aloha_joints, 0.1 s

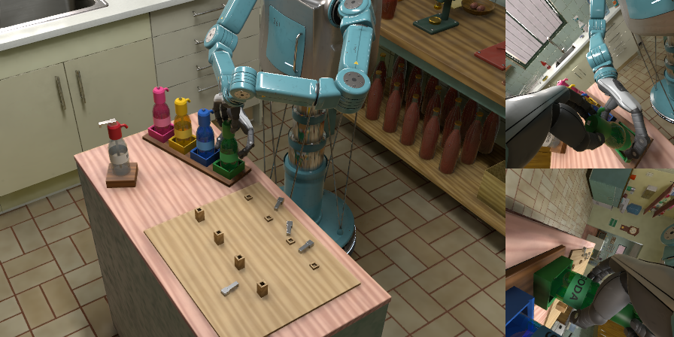R joints 45 -2 -72 76 30 -23 -66, 473 220 971, 82 40 -42, -43 90 0, 67, tips 15 6 124, 21 88 126, 4 88 125. L joints 69 50 -62 90 104 -76 -54, 475 214 1059, 0 0 -100, -4 100 0, 31, tips 15 -21 124, 24 -67 126, 6 -66 126. Torso joints 396. Base. Camera 1218 1477 2098, -42 -65 -63, -84 55 0
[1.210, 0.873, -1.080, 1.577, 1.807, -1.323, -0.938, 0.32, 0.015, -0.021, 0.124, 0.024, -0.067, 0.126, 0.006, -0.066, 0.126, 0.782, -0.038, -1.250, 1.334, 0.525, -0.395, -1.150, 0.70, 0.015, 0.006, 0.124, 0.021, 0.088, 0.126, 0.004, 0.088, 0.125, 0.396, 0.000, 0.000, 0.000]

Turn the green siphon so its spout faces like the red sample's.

[1.211, 0.870, -1.080, 1.571, 1.809, -1.329, -0.947, 0.16, 0.016, -0.033, 0.123, 0.024, -0.062, 0.125, 0.006, -0.063, 0.124, 0.783, -0.038, -1.250, 1.334, 0.525, -0.395, -1.150, 0.70, 0.015, 0.006, 0.124, 0.021, 0.088, 0.126, 0.004, 0.087, 0.126, 0.396, 0.000, 0.000, 0.000]
